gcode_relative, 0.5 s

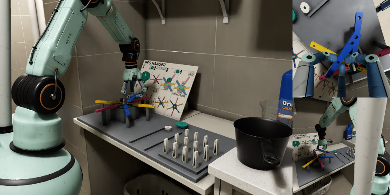R 450 119 138, 1 -5 -100, -47 88 -5, 17, tips 0 -19 133, 12 9 131, -12 9 131. Base. Camera -288 -783 479, 65 71 -28, 73 -68 -2

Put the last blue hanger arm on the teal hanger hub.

G91 G1 X26.7 Y122.9 Z-5.7 A1.5 B0.5 C24.1 S2.2
